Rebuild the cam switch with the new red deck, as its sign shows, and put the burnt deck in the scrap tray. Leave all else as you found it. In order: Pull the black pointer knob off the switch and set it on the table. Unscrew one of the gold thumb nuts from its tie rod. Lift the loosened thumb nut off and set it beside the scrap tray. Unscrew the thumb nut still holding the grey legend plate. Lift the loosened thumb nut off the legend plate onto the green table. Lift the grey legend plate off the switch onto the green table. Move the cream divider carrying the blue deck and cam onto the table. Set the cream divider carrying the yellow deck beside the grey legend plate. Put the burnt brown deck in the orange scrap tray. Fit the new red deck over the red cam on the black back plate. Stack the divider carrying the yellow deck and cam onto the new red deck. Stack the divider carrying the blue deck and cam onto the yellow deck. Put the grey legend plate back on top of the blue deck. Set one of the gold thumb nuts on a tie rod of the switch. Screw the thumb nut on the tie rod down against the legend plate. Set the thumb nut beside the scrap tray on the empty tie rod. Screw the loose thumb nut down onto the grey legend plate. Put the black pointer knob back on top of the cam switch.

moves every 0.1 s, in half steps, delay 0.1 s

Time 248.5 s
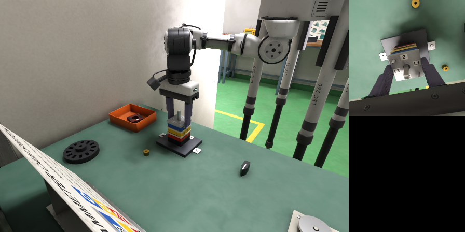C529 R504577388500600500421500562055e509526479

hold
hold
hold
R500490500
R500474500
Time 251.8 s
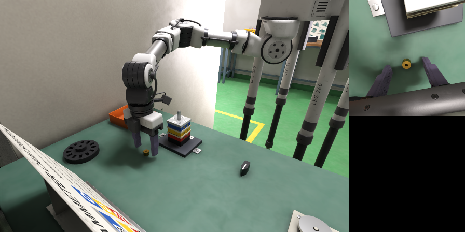C529 R479596374500600500580500440061e505521459

hold
R500500500500500502460
R500500500500500502462
R500500500500500500500
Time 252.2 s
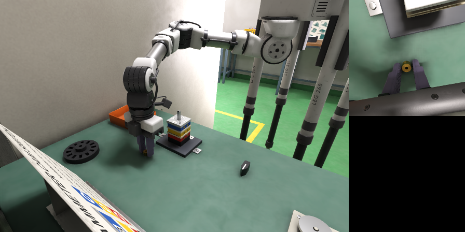C529 R479597374500600500580500440017e505521459

hold
hold
R500498500
R500490500
R500480500
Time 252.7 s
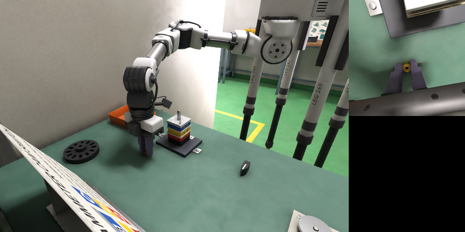C529 R479596374500600500580500440017e505521459

R500470500
R500462502500496500500
R500460502500472500500
R502458500500442500500
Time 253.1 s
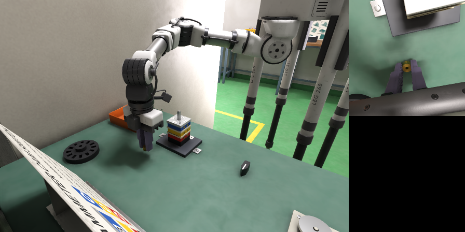C529 R479590374500600500582500442017e506517460

R506452501500414500500
R510446502500396500500
R514448503500386498500
R517452504500384498500
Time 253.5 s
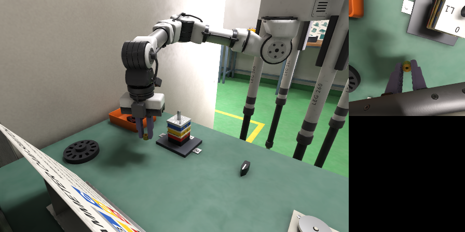C529 R480579374500600500600500505017e507515461

R521458505500386500500
R525464508498386500500
R531470510500384498500
R533474510500384498500
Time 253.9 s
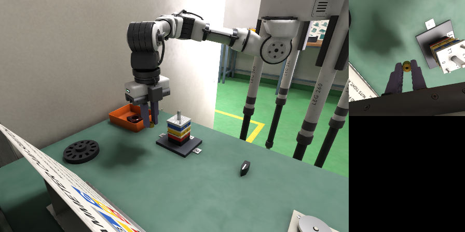C529 R484571376499600500570501571017e507514464

R537476509500386500500
R541480510500386500500
R542486512500384498500
R544490513500384498500
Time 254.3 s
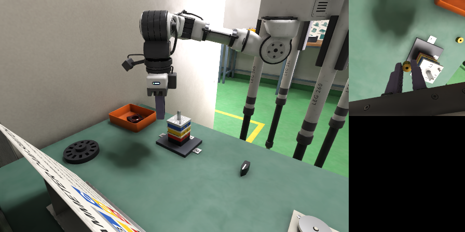C529 R492566378499600500493500600017e508514467

R548492514500386498500
R548496514500392500500
R534506510500416500500
R519514505500442498500
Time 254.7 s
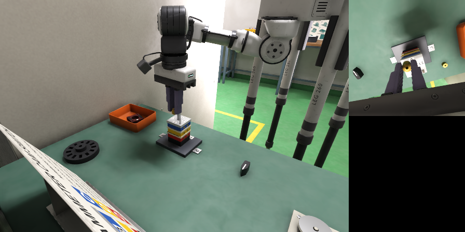C529 R503565381499600500417499556017e508518472

R508512500500470498500
hold
R502500500
hold
